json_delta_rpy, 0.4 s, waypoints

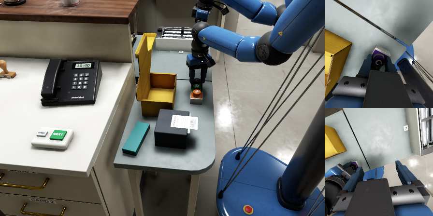R 453 -238 194, 13 -5 -99, 0 -100 5, 94. L 422 -91 48, 0 0 -100, -88 -48 0, 41. Base. Camera 315 800 657, 22 -72 -66, -96 -28 -2

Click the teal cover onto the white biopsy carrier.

{"right": {"position": {"x": 0.1, "y": -0.1, "z": 0.2}}, "left": {"position": {"x": 5.1, "y": 48.5, "z": 41.8}, "rotation": {"roll": -0.1, "pitch": -0.1, "yaw": -3.5}, "grip": 0.73}, "base": {"forward": 0.2, "left": -0.1, "turn_left": 0.0}}
